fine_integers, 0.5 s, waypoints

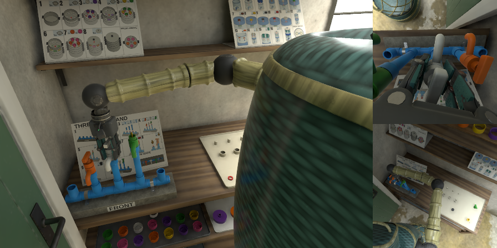R 627 346 249, -1 0 -100, 48 88 0, 33. Base. Camera -90 328 722, 81 -34 -48, -41 -91 -4
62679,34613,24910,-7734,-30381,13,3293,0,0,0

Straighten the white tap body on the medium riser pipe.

62671,34610,24547,-5150,-30922,27,0,0,0,-2
